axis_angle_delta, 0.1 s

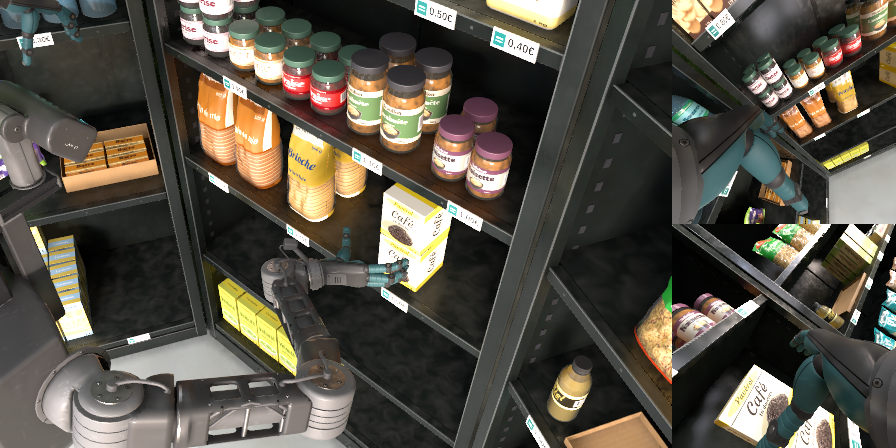R 685 -284 1099, 100 -4 2, -4 -100 3, 96, tips 15 -30 112, 21 124 112, 4 125 113, -13 125 110. L 457 369 1437, 0 0 -100, -100 0 0, 96, tips 15 12 123, 21 -106 124, 4 -106 125, -13 -107 122. Camera -176 -805 2148, 57 42 -70, 60 -80 1

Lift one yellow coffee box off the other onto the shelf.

right position: 0.3 1.2 0.4; rotation: 0.59 0.20 -0.78 2.6; thumb: 0.0 0.0 0.0; index: 0.0 0.0 0.1; middle: 0.0 0.0 0.1
left position: 0.0 0.0 0.0; rotation: -0.94 -0.07 0.32 0.1
